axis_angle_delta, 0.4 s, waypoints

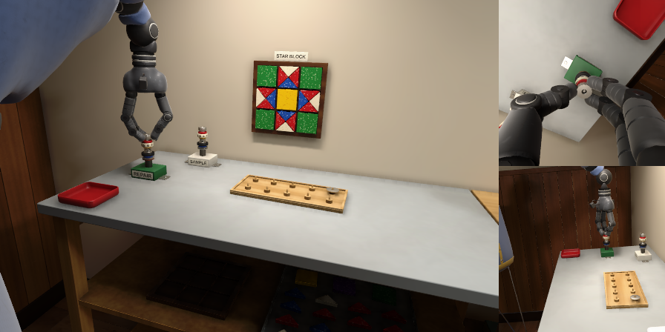R 625 331 126, -1 1 -100, -76 66 1, 11, tips 0 -17 176, 15 17 178, -15 16 177. Camera 105 -457 331, 74 60 -31, 64 -77 3

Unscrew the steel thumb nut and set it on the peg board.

position: 0.0 0.2 0.1; rotation: 0.01 0.00 1.00 50.9; gripper: 0.0; thumb: 0.0 2.2 -1.0; index: 0.0 -1.8 -0.8; middle: 0.0 -1.6 -0.7
